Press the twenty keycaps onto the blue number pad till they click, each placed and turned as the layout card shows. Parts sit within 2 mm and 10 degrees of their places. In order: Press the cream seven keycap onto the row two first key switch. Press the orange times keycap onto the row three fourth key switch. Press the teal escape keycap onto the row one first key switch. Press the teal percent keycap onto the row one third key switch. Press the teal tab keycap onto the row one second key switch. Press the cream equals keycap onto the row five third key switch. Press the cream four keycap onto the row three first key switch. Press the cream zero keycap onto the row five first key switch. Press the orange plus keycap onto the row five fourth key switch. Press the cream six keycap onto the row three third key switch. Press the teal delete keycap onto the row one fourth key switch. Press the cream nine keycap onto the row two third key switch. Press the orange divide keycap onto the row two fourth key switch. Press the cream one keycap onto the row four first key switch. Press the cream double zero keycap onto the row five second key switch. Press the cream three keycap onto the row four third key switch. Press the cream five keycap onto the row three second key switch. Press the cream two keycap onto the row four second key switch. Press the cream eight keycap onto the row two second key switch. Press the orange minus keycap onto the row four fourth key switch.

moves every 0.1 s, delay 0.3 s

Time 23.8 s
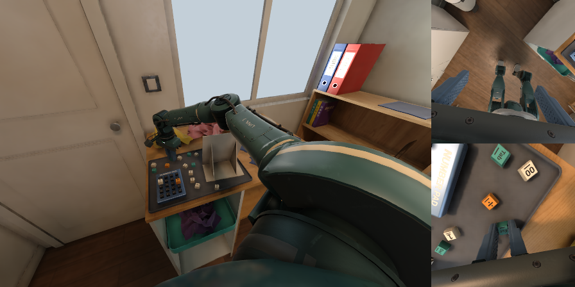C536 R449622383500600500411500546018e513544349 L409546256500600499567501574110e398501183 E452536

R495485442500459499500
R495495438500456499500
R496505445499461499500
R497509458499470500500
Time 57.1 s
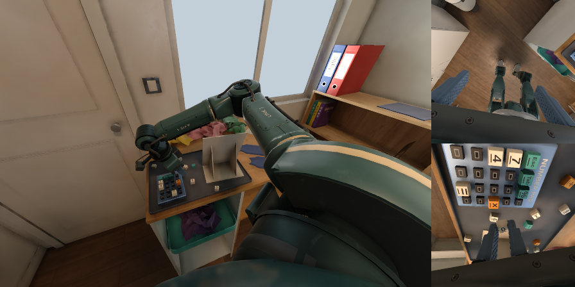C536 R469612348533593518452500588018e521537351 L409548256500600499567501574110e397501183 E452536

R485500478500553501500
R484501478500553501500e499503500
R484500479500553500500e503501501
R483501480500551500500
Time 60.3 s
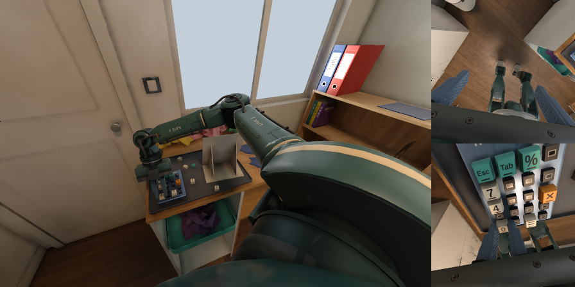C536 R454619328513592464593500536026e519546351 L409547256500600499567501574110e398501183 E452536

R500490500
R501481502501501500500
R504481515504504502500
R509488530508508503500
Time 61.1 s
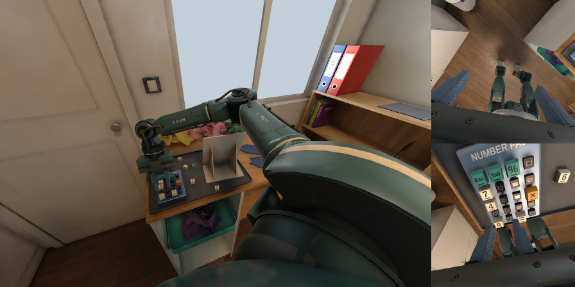C536 R457612337508595471596500528030e527541353 L409547256500600499567501574110e398501183 E452536

R528500561512504501500
R532500558508497500500
R537501552504495500500
R541500548502496500500
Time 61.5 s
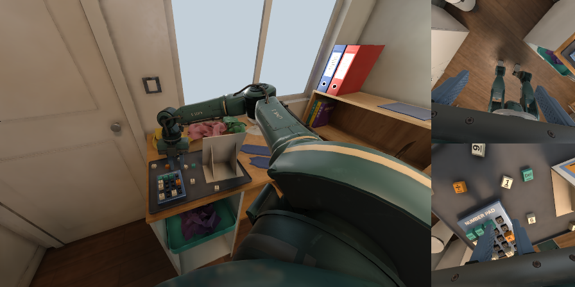C536 R468612367500600494600500509030e539539353 L409548256500600499567501574110e397501183 E452536

R542500542501501500500
R538502535502505500500
R526507524502505500500
R514511513502503500500
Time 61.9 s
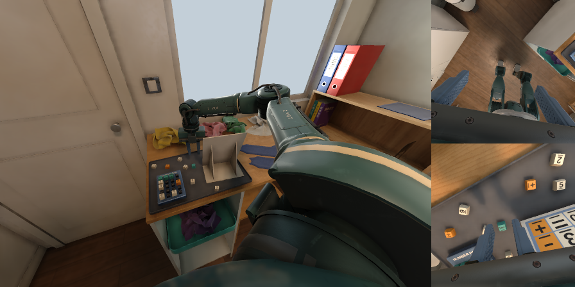C536 R482612385500600498599500514030e548541353 L409548256500600499567501574110e397501183 E452536

R505509505
R502505502
hold
hold
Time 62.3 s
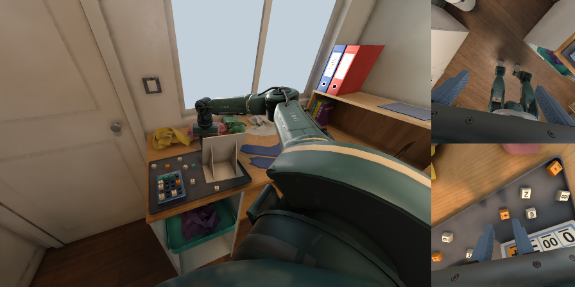C536 R492615394500600500600500508030e552543352 L409548256500600499567501574110e397501183 E452536

hold
R499510500500500500494
R499520500e495503500
R500523500
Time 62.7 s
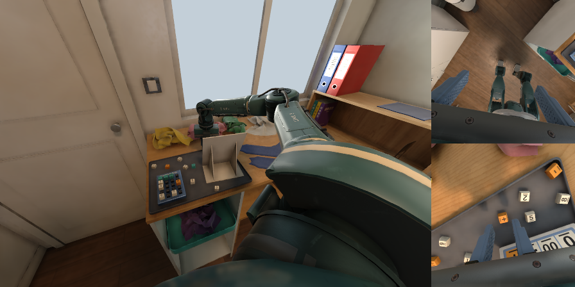C536 R492616394500600500600500508030e552543352 L409548256500600499567501574110e397501183 E452536

R500518500
R500511499
R500505500
hold
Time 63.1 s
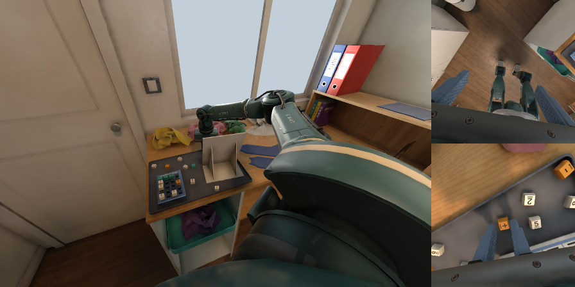C536 R492624394500600500600500508024e549545352 L409548256500600499567501574110e397501183 E452536

hold
R500500500500500500491
hold
hold
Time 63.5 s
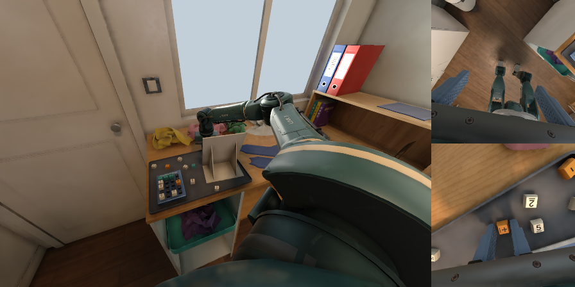C536 R492626394500600500600500508024e549545353 L409548256500600499567501574110e397501183 E452536

hold
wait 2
R500485499
R498470498500498500500
R489464492499489500500
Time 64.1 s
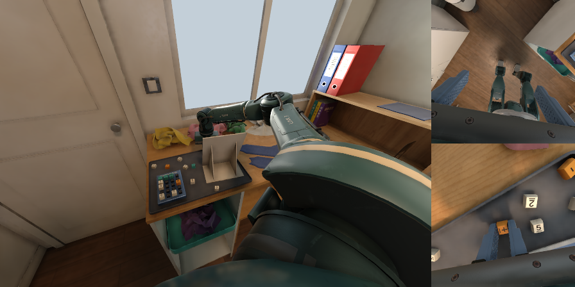C536 R492625394500600500600500508018e549545353 L409548256500600499567501574110e397501183 E452536

R479468482499476500500
R467478468499462500500
R462488456499453499500
R462496446499449499500e480493502
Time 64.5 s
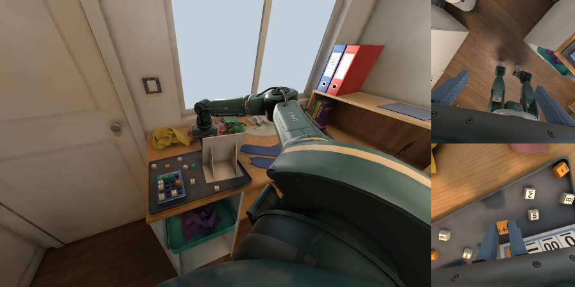C536 R487613390500600499597500525018e550541352 L409548256500600499567501574110e397501183 E452536

R468500440499449499500
R478501437499448500500
R485500436500447501500
R492501436500448502500
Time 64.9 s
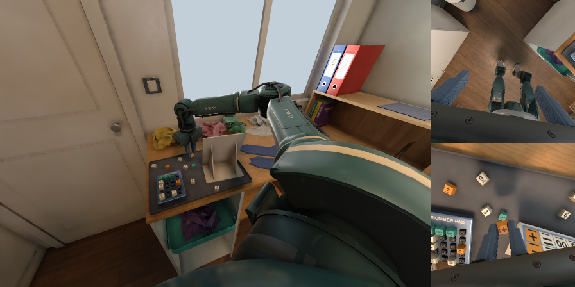C536 R473610369502600499556500583018e543538353 L409548256500600499567501574110e398501183 E452536

R496505439499451502500e494498500
R500511454499464501500
R503516472499479500500
R503514487499490500500
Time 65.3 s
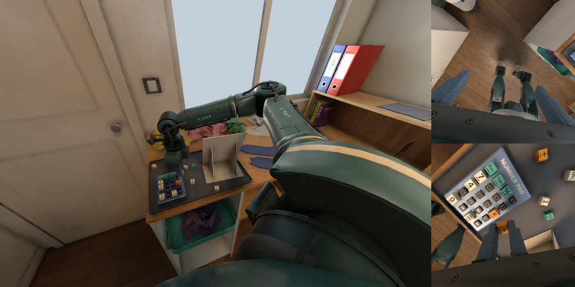C536 R468611342500600501483499599018e541538353 L409548256500600499567501574110e397501183 E452536

R502508496
hold
hold
R500500501
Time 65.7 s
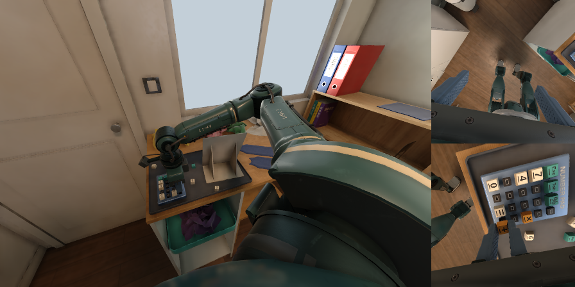C536 R469616334500600500463500593018e539540353 L409548256500600499567501574110e397501183 E452536

hold
hold
hold
R500504500
R500507500
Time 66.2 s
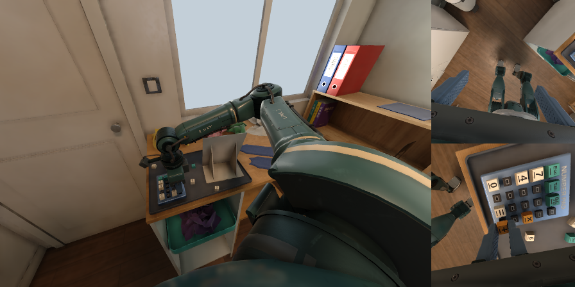C536 R469616334500600500464500593018e539540353 L409548256500600499567501574110e397501183 E452536

R500508500
R500506500
R500504500
R500503500500500500492
R500504500
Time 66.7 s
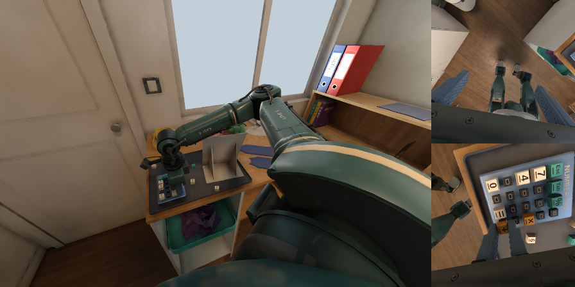C536 R469618334500600500464500593018e539541353 L409548256500600499567501574110e397501183 E452536

R500505500
R500505500
R500505500
hold
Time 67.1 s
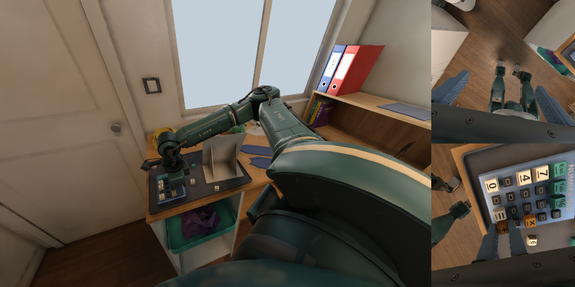C536 R469620334500600500464500593018e539542353 L409548256500600499567501574110e397501183 E452536

hold
hold
R500503500
R500501500500500500514
R500500500500500500512
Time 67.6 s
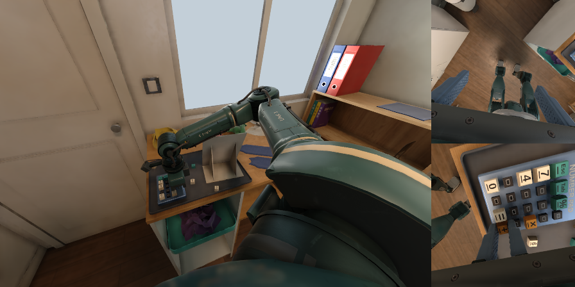C536 R469620334500600500464500593018e538542353 L409548256500600499567501574110e397501183 E452536

hold
hold
R500498501
R501489502500501500500
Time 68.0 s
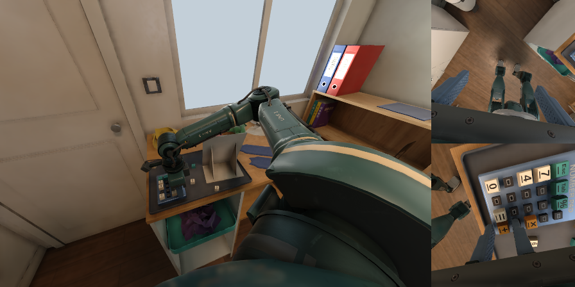C536 R469620334500600500464500593030e538542353 L409548256500600499567501574110e397501183 E452536

R503479506500503499500
R512481520502508495500
R520489535503513491500
R521501536502513491500e505495499
R516508528501510493500e503500500
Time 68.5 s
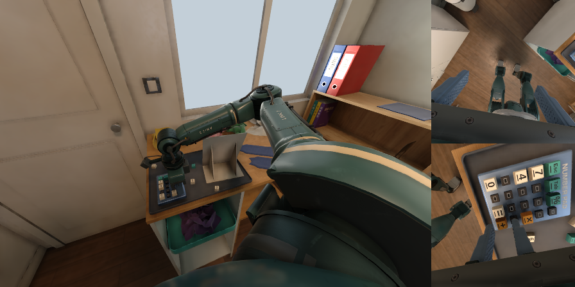C536 R470615336501600500467500594030e541539353 L409548256500600499567501574110e397501183 E452536

R509508515501506496500e500501500
R504504506e499501500
hold
hold
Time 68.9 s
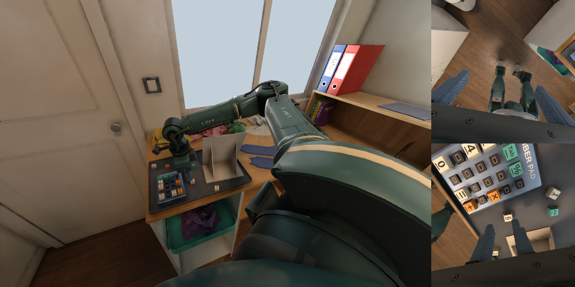C536 R478615350513599502483501599030e543539353 L409548256500600499567501574110e397501183 E452536

hold
R500511500500500500494
R500521500
R500524500
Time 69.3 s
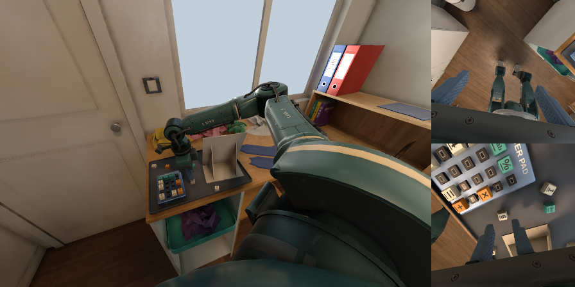C536 R479616350513599502484500599030e543539353 L409547256500600499567501574110e397501183 E452536

R500519500
R500512500
hold
R500501500
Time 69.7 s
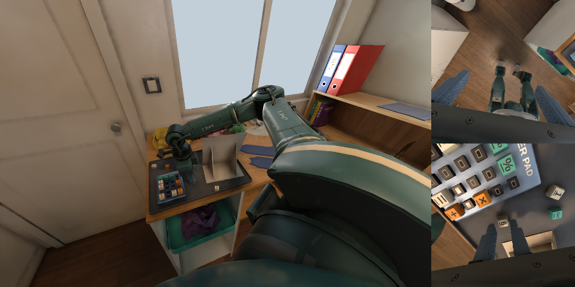C536 R479623350514599502484500599024e541542353 L409548256500600499567501574110e397501183 E452536

R500500500500500500492
hold
hold
hold
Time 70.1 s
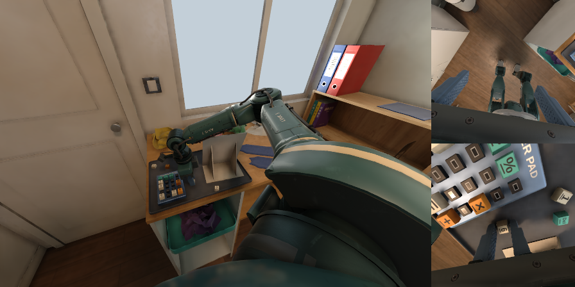C536 R479625350514599502484500599023e541543353 L409548256500600499567501574110e397501183 E452536

hold
R500500500500500500497
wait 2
R499484499
R496469498500498500500
R480467492500493500500
R465476485500489499500
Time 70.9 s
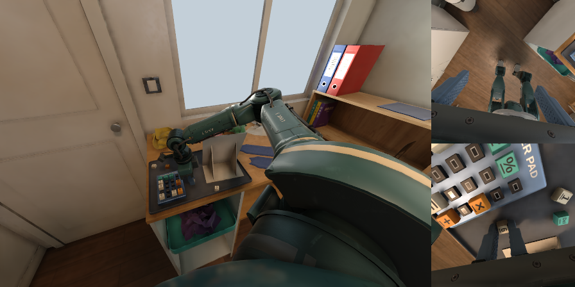C536 R479625350514599502484500599018e541542353 L409548256500600499567501574110e397501183 E452536

R459491483500487499500
R464504485500488500500e461497496
R478508490500492500500e476501497
R491504496e489501498
